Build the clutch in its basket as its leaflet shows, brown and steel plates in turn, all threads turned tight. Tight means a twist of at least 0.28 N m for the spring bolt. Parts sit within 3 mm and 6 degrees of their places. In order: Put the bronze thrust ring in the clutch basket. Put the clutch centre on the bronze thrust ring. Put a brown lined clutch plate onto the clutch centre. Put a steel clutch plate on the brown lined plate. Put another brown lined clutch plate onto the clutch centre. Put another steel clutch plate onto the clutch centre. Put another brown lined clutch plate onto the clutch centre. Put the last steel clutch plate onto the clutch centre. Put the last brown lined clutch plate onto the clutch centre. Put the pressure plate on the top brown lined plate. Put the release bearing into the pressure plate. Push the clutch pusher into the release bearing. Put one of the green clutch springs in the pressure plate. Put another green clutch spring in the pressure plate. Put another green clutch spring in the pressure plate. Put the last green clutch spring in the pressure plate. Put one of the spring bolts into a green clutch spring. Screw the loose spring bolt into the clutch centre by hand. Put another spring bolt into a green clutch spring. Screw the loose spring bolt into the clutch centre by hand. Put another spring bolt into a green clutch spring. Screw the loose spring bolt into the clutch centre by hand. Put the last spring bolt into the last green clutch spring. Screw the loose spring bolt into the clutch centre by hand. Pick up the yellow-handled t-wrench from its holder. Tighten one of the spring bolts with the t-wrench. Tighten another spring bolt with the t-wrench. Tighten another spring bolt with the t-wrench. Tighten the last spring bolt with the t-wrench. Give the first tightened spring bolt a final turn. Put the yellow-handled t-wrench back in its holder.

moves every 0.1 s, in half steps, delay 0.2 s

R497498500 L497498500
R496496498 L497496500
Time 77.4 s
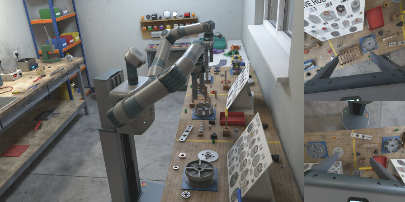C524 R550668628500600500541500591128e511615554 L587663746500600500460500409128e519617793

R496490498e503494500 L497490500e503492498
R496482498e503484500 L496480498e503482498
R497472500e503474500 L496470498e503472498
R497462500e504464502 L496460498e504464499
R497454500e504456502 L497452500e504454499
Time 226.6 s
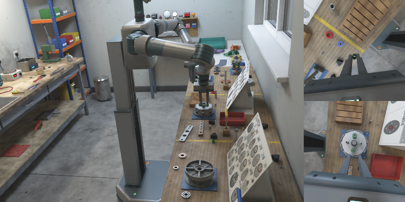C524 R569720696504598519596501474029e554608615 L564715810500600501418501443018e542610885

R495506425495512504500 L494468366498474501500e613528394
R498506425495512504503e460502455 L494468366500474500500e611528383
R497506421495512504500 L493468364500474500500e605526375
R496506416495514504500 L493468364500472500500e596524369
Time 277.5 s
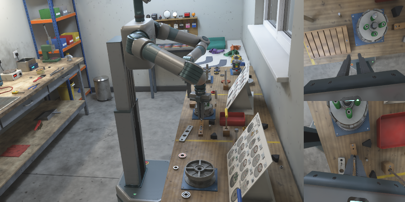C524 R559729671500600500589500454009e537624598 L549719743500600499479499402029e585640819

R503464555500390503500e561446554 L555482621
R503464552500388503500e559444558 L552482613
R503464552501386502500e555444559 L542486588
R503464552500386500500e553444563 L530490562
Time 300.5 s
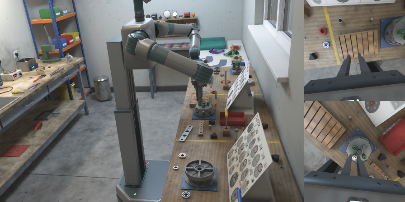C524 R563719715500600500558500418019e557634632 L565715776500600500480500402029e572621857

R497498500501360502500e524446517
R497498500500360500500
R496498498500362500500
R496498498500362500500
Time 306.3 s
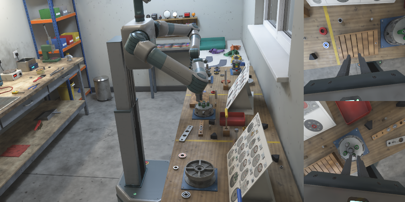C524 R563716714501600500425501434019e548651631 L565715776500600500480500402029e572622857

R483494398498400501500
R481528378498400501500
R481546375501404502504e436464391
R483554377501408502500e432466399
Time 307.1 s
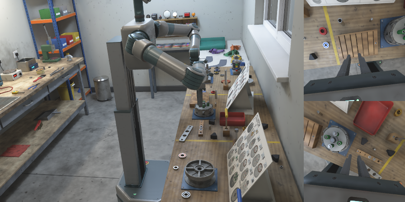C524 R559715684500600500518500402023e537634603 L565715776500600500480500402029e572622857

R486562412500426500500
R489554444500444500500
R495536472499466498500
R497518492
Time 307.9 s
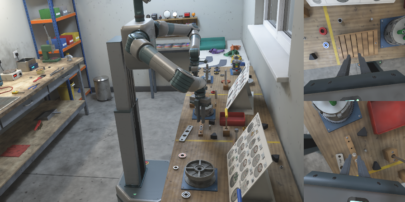C524 R557731661500600499574499433023e523631590 L565715776500600500480500402029e572622857

R500506500502494499500
R500514503502488499500
R500526503502484499500
R500532503501486502500e510510510
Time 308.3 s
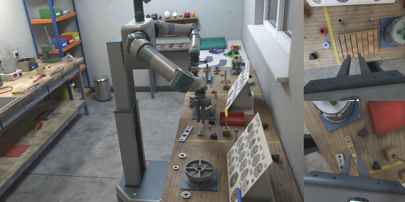C524 R557732661500600500575500434023e523632590 L565715776500600500480500402029e572622857

R498532501e510510510
R498526501500496500500
R497514500
R497506500
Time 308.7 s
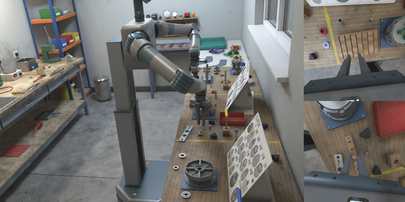C524 R557737661500600500580500440023e524633592 L565715776500600500480500402029e572622857

hold
R497498500500500500477
hold
hold
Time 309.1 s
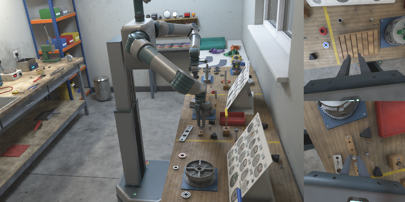C524 R557739661500600500580500440023e524634592 L565715776500600500480500402029e572622857

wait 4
R498492501
R498482501
R498466501
R497456500
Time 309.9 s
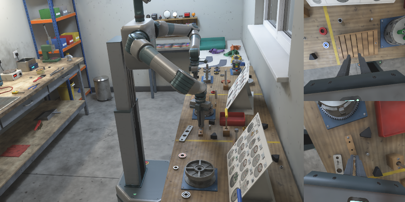C524 R557738661500600500580500440009e524634592 L565715776500600500480500402029e572622857

R497458500
R499466498
R498480501
hold
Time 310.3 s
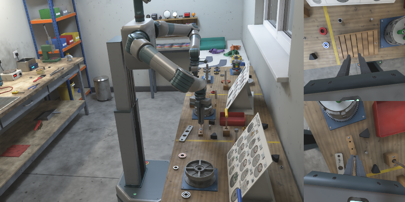C524 R557732661500600500580500440009e524631590 L565715776500600500480500402029e572622857

hold
hold
hold
hold
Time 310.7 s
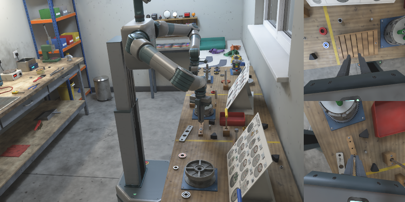C524 R557730661500600500580500440009e524630590 L565715776500600500480500402029e572622857

hold
R498500501
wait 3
R497486500500488500500
R498470501500474500500
R498442501500448500500e514448492
R499420506500424500500
R501406512500402500500
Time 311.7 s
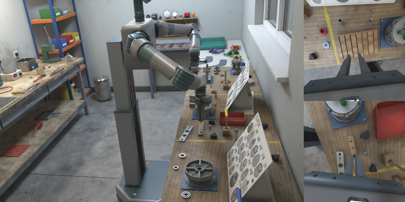C524 R557726662500600500588500452009e525627590 L565715776500600500480500402029e572622857

R502406520500390500500
R505416531500382500500e541426515
R509430540500380500500e552432531
R511448553498380501500
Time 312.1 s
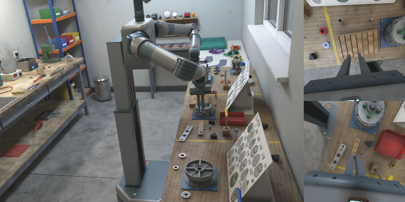C524 R558712664501600501600499504009e528617589 L565715776500600500480500402029e572622857

R514464564498380501500
R517482574498380501500
R519496580501380502500e575482577
R520504586501380502500e576486585
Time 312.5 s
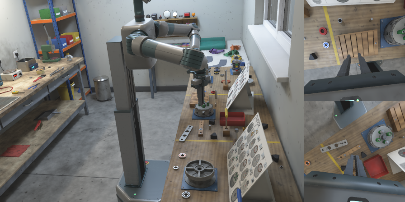C524 R560703673500600500572500569009e538606595 L565715776500600500480500402029e572622857

R521508591502380499500e573484588
R521510591502380499500
R522510592502380499500
R521510591502380499500
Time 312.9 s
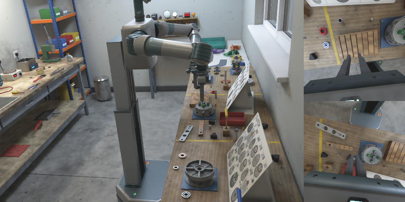C524 R564704688499600500508500600009e551603610 L565715776500600500480500402029e572622857

R521510591502380499500
R521510591502380499500
R520510589500382500500e545488603
R520514582502388499500
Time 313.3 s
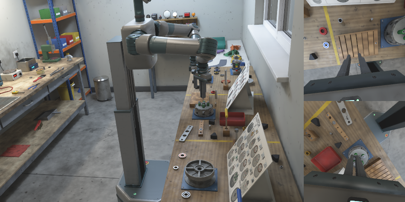C524 R568706704500600500440500580009e561602626 L565715776500600500480500402029e572622857

R515518568502398499500
R511522546502422499500
R503522525502446499500
R499516508502472499500
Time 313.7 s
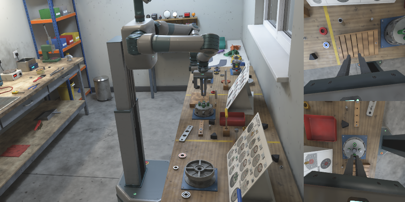C524 R571709719499600500403499526009e568601643 L565715777500600500480500402029e572622857

hold
hold
hold
hold
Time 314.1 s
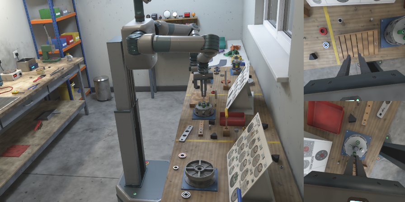C524 R572712721500600500400500509009e569603647 L565715776500600500480500402029e572622856

R499498498
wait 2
R497498500499498498500
R497498500
R496502498
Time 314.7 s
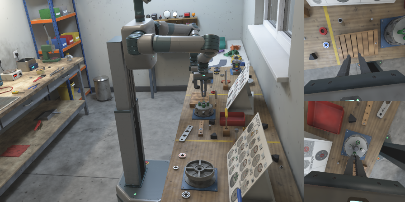C524 R572712721500600500400500509009e569603647 L565715776500600500480500402029e572622857

R498510497
R496520495
R496524495
R496524495
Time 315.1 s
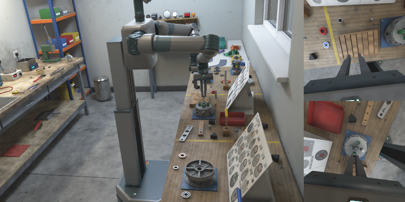C524 R572713721500600500400500508009e569603647 L565715776500600500480500402029e572622857

R498520497
R497518500
R497514500
R497510500
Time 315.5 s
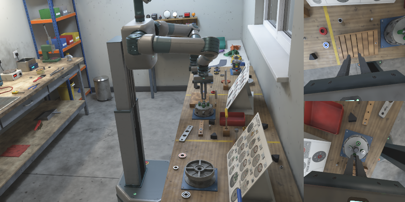C524 R572717720500600500400500508009e569606647 L565715776500600500480500402029e572622857

hold
hold
R497500500500548500500
R497502500500596500500
